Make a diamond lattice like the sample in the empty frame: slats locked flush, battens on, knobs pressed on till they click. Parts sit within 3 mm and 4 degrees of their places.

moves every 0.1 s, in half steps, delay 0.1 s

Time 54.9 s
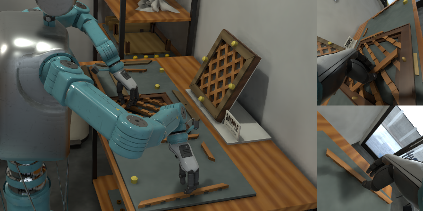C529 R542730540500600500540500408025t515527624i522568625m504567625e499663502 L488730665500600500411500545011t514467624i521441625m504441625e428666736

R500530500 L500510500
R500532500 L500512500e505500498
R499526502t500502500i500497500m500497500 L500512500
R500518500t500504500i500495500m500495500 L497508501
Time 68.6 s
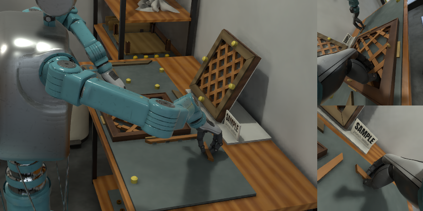C529 R565737603500600500596500527012t515533624i521560625m504559625e518666531 L476735671500600500411500545011t515467624i521441625m504440625e414667740

Lt500501500i500499500m500499500
Li500498500m500498500
Lt500502500i500498500m500498500
Lt500502500i500498500m500497500
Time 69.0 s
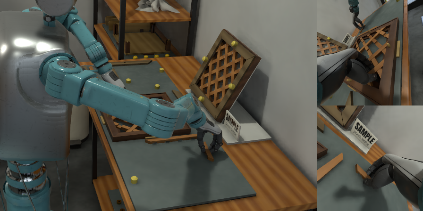C529 R565737603500600500596500527011t515533624i521560625m504559625e518666531 L476736671500600500411500545014t515469624i521439625m504439625e414668740

Lt500504500i500496500m500496500
Lt500502500i500497500
hold
Lt501501500i500498500m500499500
hold
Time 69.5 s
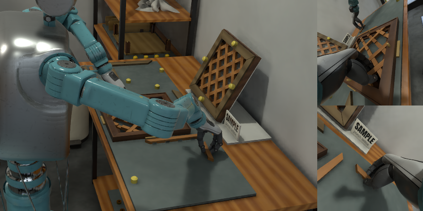C529 R565737603500600500596500527011t515533624i521560625m504559625e518666531 L476736671500600500411500545023t515472624i521434625m503434625e414668740

hold
Lm501499500
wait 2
R500478500 L500478500
R500456500 L499456502t500501500i500499500
R496442503500496500500 L501442512
R491444509500486500500 L506444529
